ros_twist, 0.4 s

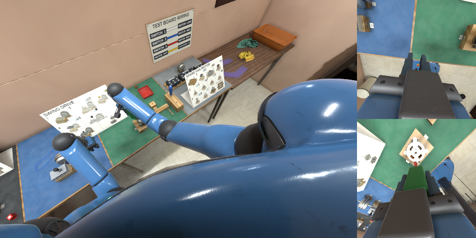R 581 88 1090, 7 -4 -100, -42 -91 0, 46. L 460 354 1049, 21 5 -98, 21 -98 0, 22. Base. Camera 89 -26 1740, 45 -19 -87, -39 -92 0

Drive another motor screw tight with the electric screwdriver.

right_twist: {linear: {x: 0.000, y: 0.000, z: 0.035}, angular: {x: 0.01, y: -0.01, z: 0.10}}
right_gripper: {position: 0.036}
left_twist: {linear: {x: 0.000, y: 0.000, z: 0.000}, angular: {x: 0.00, y: 0.00, z: 0.00}}
left_gripper: {position: 0.022}
cmd_vel: {linear: {x: 0.000, y: 0.000}, angular: {z: 0.000}}
